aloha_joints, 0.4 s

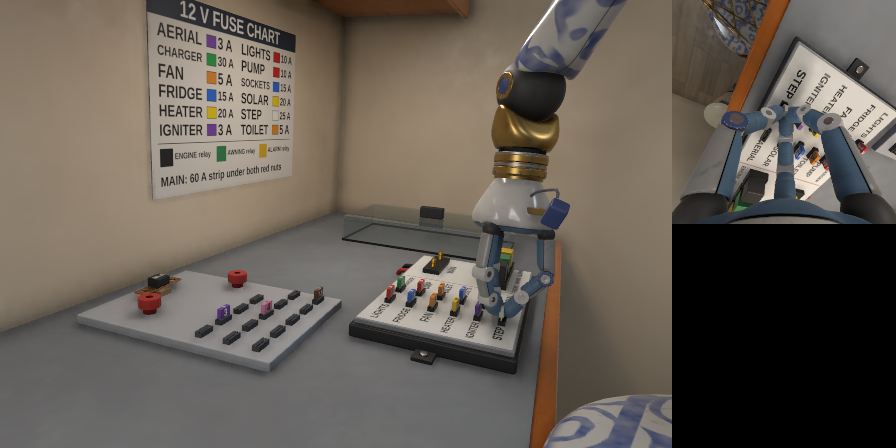R joints 31 11 2 131 8 44 -51, 338 -126 46, -4 14 -99, 97 26 0, 0, tips 0 -9 145, 6 6 144, -3 5 144. Torso joints 504. Base. Camera 145 435 254, 61 -76 -21, -77 -63 5
[0.549, 0.200, 0.035, 2.279, 0.143, 0.772, -0.881, 0.00, 0.000, -0.009, 0.145, 0.006, 0.006, 0.144, -0.003, 0.005, 0.144, 0.504, 0.000, 0.000, 0.000]

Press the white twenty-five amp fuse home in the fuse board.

[0.562, 0.203, 0.027, 2.258, 0.139, 0.783, -0.898, 0.34, 0.000, 0.025, 0.117, -0.031, -0.017, 0.102, 0.031, -0.018, 0.101, 0.504, 0.000, 0.000, 0.000]
